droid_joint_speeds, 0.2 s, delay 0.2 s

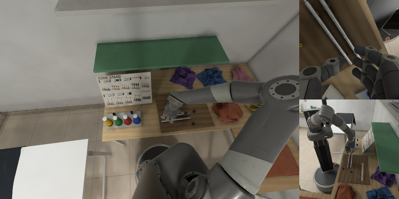R joints -18 61 51 124 -94 51 -98, 249 369 124, 0 -3 -100, -86 -51 2, 17, tips 0 -21 176, 30 20 178, 0 19 178, -30 19 178. Torso joints 930. Base. Head 59 64. Camera -28 210 978, 23 37 -90, 86 -52 0

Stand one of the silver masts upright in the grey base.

[0.10, -0.01, -0.14, 0.01, -0.08, -0.14, -0.63, 0.88, 0.000, 0.000, 0.000, 0.000, 0.000, 0.000, 0.000, 0.000, 0.000, 0.000, 0.000, 0.000, 0.000, 0.000, 0.000, 0.00, 0.00, 0.00]
